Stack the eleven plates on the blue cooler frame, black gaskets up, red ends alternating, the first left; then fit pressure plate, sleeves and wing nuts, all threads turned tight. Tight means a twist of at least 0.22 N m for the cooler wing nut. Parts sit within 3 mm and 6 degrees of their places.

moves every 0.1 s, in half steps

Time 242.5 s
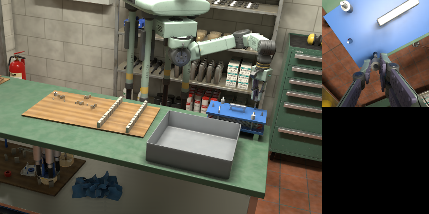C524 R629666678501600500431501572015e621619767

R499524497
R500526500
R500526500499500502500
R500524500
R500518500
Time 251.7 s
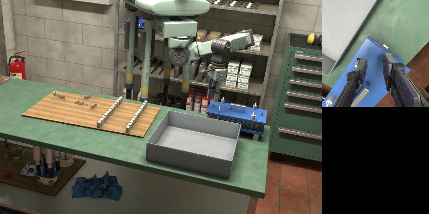C524 R571666668501600501469500595031e618613744

R356500464499522502500
R354500472499522502500e462510380
R352500476499522502500e452514377
R352504489499522502500e440502387
R353504504500520500500e430486402
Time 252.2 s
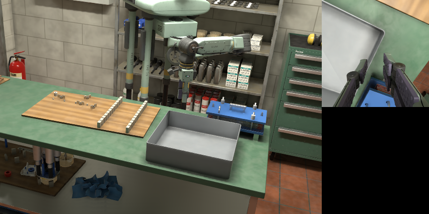C524 R534666661501600500488500599031e606612714

R355504523499520502500e427506403
R359506536499518502500e425518406
R359508543499518502500e414506414
R360508546499518502500
R364508552499518502500e393498428
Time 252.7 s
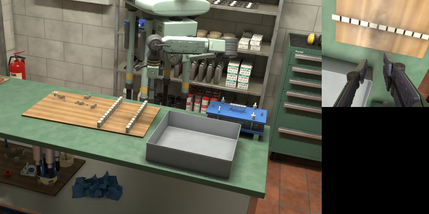C524 R497668670501600500505500600031e584611691

R368508561502520501500e387518427
R374508576502522501500e386518437
R381510588501524503500
R388510597499526502500
R391510603499528502500
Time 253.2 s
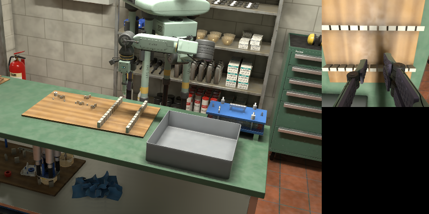C524 R465670690501600500525500597031e554612676

R392510601501528503500
R391512599502530501500e360520487
R385514593502534501500e348542492
R381516584502536501500e351538507
R374514567501534503500
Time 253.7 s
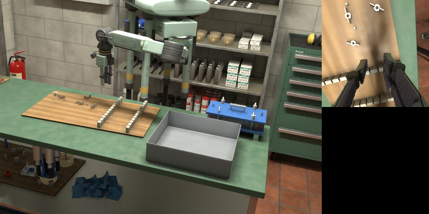C524 R439673712501600500548499588031e517617675

R364512552499532502500
R360512539499530502500
R357516531501530503500
R360524525501528503500
R366530522498526504500e394520575
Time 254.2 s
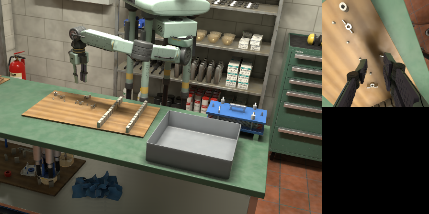C524 R401678725502600501572498569031e482622688

R368536523498526504500e399524584
R375540522500524504500
R396544517500520504500
R422546511498516504500
R453538502
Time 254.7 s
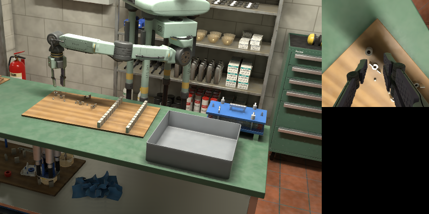C524 R373688731502600501584498554031e460630710

R479528498498504504500
R493514492
hold
hold
hold
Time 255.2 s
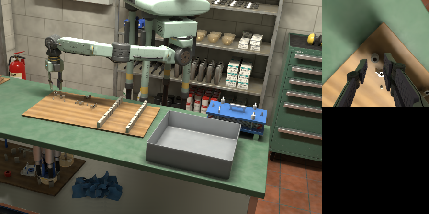C524 R370692731500600500585500552031e458633712

hold
hold
R500508500
R498520499
R498532499
R498534499
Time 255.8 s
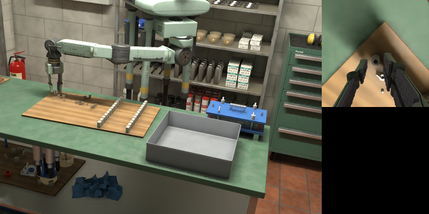C524 R369697731500600500585500552031e458634712

R500530500
R500522500
hold
R500504500
hold
R500500500500500500481
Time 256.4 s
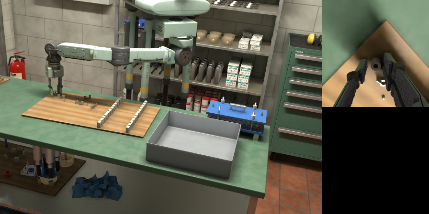C524 R369700731500600500585500552031e458637712

hold
hold
hold
hold
hold
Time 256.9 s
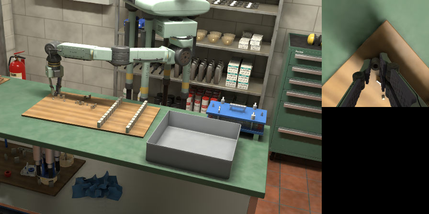C524 R369700731500600500585500552016e458637712

R500490500500500500495
R500470500
R500456500
R500450500
R500462500
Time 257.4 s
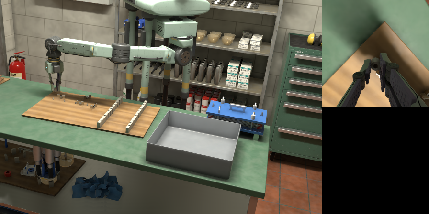C524 R369693731500600500585500552015e458633712

hold
hold
hold
hold
hold
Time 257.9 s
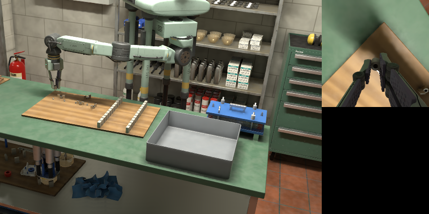C524 R369690731500600500585500552015e458632713

R518490496500496500500
R539476487502492501500
R570456474502486501500
R595444466503482499500
R614438461501478498500
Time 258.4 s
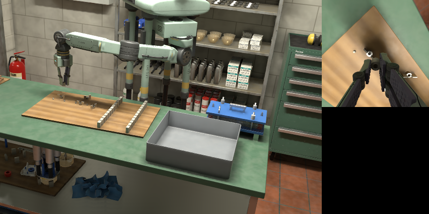C524 R385681726499600500579501561015e469626699

R626442458501476498500
R632456457502474496500
R638470453502474496500
R642480453502472496500
R640486454502472496500
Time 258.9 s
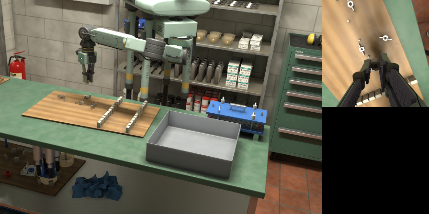C524 R416673716499600500565501576015e500616680

R641488452502472496500
R640488450501474498500
R634488440499472497500
R629486428499470497500
R616488414502470496500
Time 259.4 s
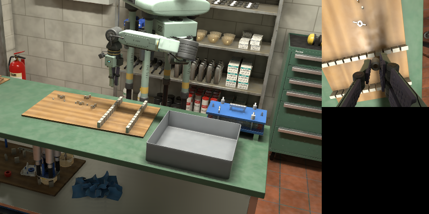C524 R453669699499600500542501591015e537613674

R609488401502472496500
R607488401501472498500
R613488402498472499500
R617490412498476499500
R623490418499478497500
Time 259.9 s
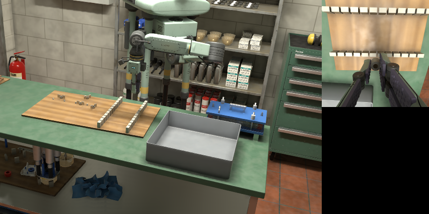C524 R479666677499600500522500598015e570616681

R629490428499478497500
R632490439501476498500
R637490450500476500500e597522565
R642490458499478497500
R643490469499478497500e586492591
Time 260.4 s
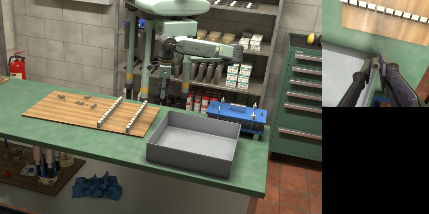C524 R513664663499600501502499600015e596620697

R647490478499478497500e579478603
R647488492500476500500
R644488502500476500500
R644488506501474498500e553500601
R642488505501474498500e538476604
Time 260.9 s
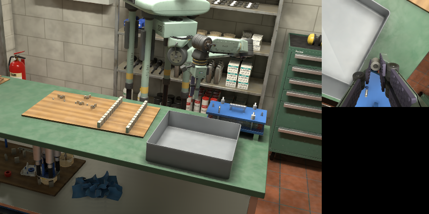C524 R551661661499600500480499598015e614619723

R637488502501474498500e526478591
R627492499501474498500
R608502496499478497500
R579512496499484497500
R545518497499490497500
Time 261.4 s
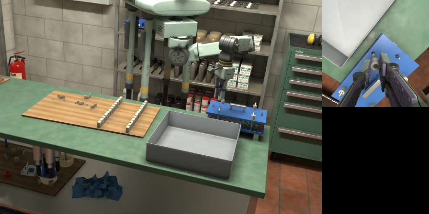C524 R582661661500600500460500592015e619618740

R519520499
R505514498500498500500
hold
hold
hold
R498504499
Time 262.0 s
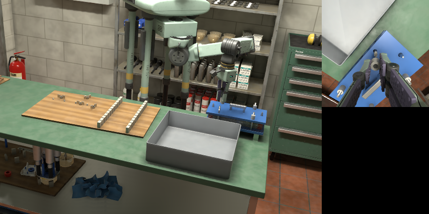C524 R584663661500600500459499591015e620620741

R496508498
R492514498
R492516498
R495516497
R498518499
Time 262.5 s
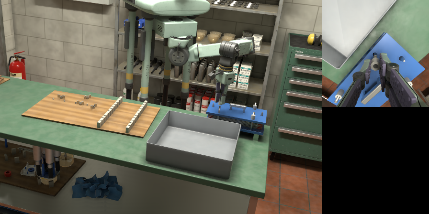C524 R582666660500600501459499591015e620621741

R500522500
R500526500
R500526500
R500524500
R500516500498500499500
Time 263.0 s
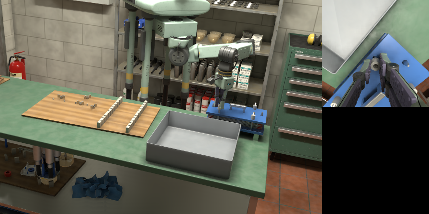C524 R582673660500600500459499591015e621624741

R498510499
R499504502
hold
R501504503
R503504499
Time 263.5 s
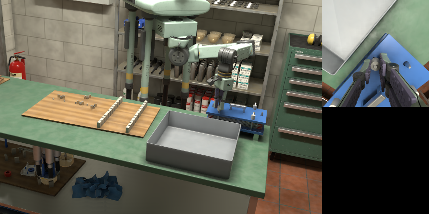C524 R582674660500600500459501591015e621625741

R503506499
R502506496
R498504499
R497504501
R499510502
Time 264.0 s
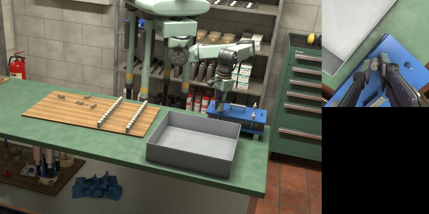C524 R582675660500600500459500591015e621625741

R500514500500500500515
R500510500
R500504500
hold
hold
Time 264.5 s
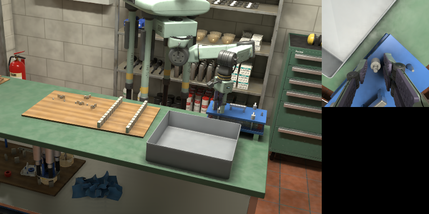C524 R582677660500600500459500591031e621626741

hold
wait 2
R500496500
R500478500
R500456500
R500444500
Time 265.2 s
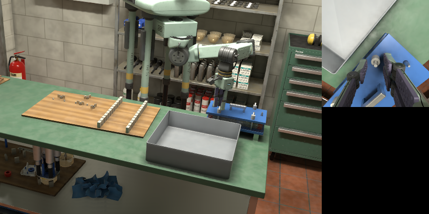C524 R582673660500600500459500591031e621624741

R500448500
R500468500
R500488500
R500498500
hold
R496500500
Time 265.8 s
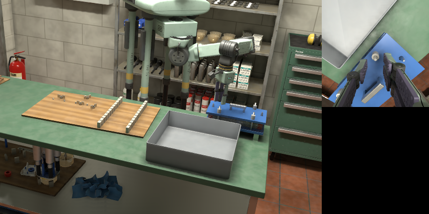C524 R582665660500600500459500591031e620620741

R478500502
R454502505500498500500
R417502508500496500500
R385502507502494501500
R362502499
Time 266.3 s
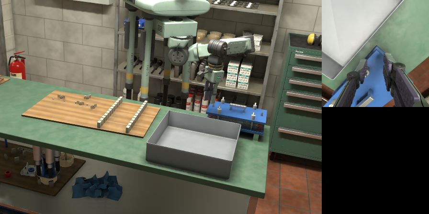C524 R567665661500600500457500590031e618618735

R354502493500494500500
R351504491499494502500
R352506494499494502500
R351508503e435502396
R351508512499496502500e429514395
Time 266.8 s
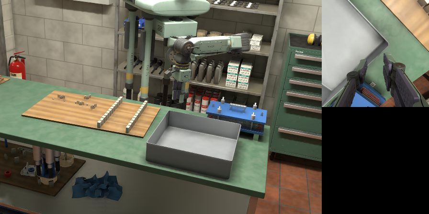C524 R533667660501600500453500588031e603612710

R355510523501496503500
R355510534499496502500e414504411
R362510547499496502500e408512417
R364510555499496502500e401504427
R371510565502496501500e396488440
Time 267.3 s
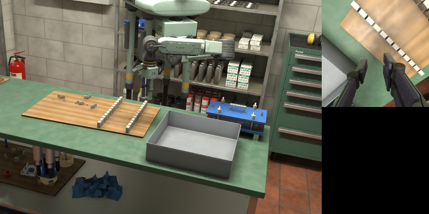C524 R492669670500600500449500586031e581613688

R372508575502496501500e390508439
R378510585501496503500e385512448
R385512593499494502500e383502461
R395510600499494502500e379508468
R399510609e376516473
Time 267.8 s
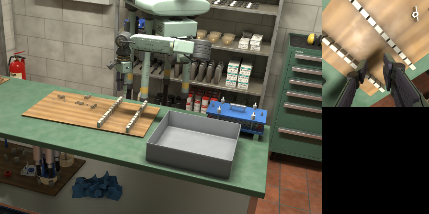C524 R461672692501600500446501584031e550613675

R403512607501496503500e373506487
R401514606502494501500e368492502
R394520598502492501500e361492515
R392528583e368500523
R390538566501494503500e374512528
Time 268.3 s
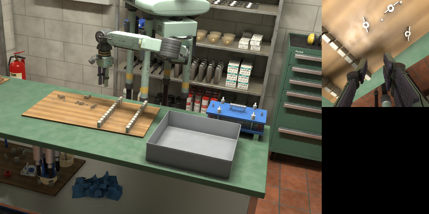C524 R435677718501600500442500581031e514613676

R393546552e384524531
R408552537499496502500
R430554526
R459546514501498503500
R482532504
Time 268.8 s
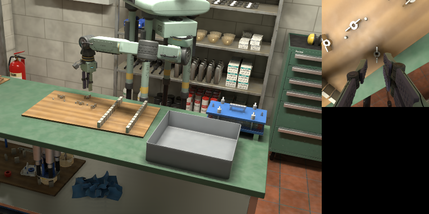C524 R415688728501600500440501580031e492620683

R495516497
hold
hold
hold
R500512500
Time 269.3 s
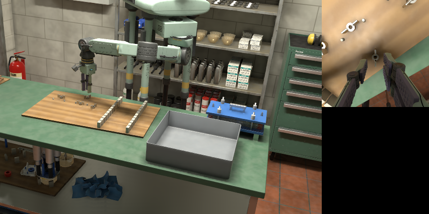C524 R413691728500600500439500580031e492621683

R500526500
R500542500
R498544499
R500538500
R501524498
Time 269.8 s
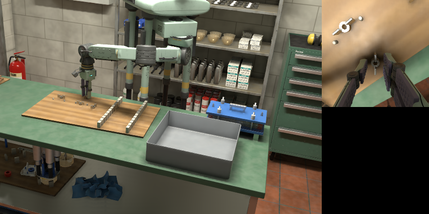C524 R413700728500600500439500580031e490625682

R500512500
hold
hold
R500500500500500500479
hold
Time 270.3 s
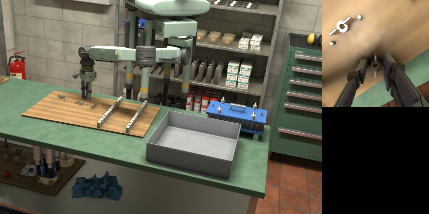C524 R413702728500600500439500580028e490626682

hold
hold
hold
hold
hold
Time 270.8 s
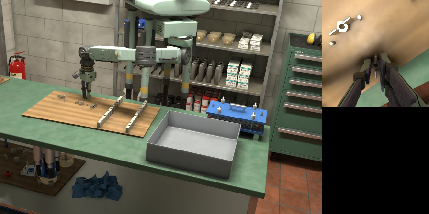C524 R413702728500600500439500580014e490626682

R500500500500500500495
R500498500500500500504
R500482500
R500462500
R500450500
R500452500
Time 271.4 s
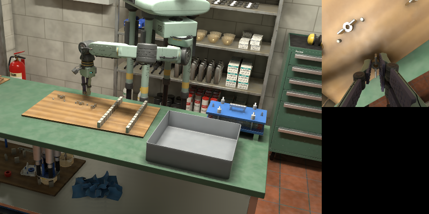C524 R413694728499600500439500580014e491623683

R501472498
hold
R500500500
hold
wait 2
R517490493498494499500
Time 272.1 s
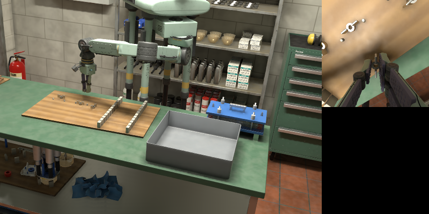C524 R413692728500600500439500580014e492621683

R538476484498488499500
R567456472500478500500
R590442462501472498500e596470469
R607436448501464498500e614490463
R610442438501460498500e623498468
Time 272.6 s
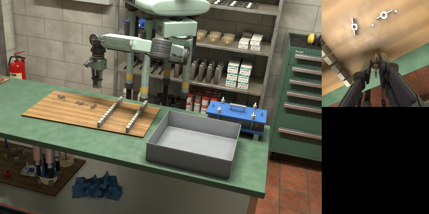C524 R431680720499600500425500566014e511615677

R606456420501456498500e631490479
R602468405499454497500e634486490
R597478398499454497500
R600484392501454498500
R601486395501458498500
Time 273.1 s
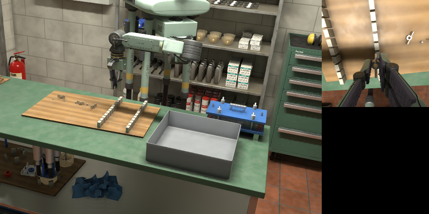C524 R458672696500600500405500531014e545613675

R603488399499462497500
R611488405499464497500e621508532
R618488413498464499500e614512540
R625488422498464499500
R629490432498468499500
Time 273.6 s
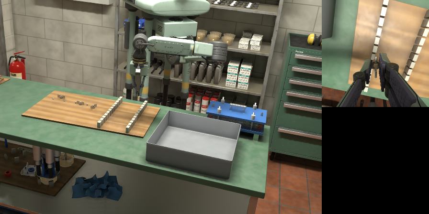C524 R483669675500600500400500502014e576615684

R633490441501468498500
R636488448501466498500
R636488461498466499500e588496583
R638488474498466499500e583494591
R646488485499466497500
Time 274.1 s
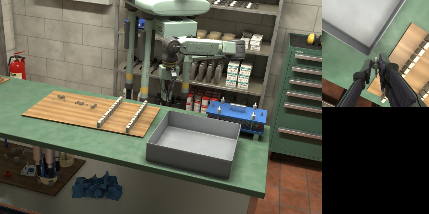C524 R522666662500600499405500469014e601616704

R644488493501464498500
R641488502500462500500
R641488511500460500500
R645488513501456498500
R639486506501454498500e532508585
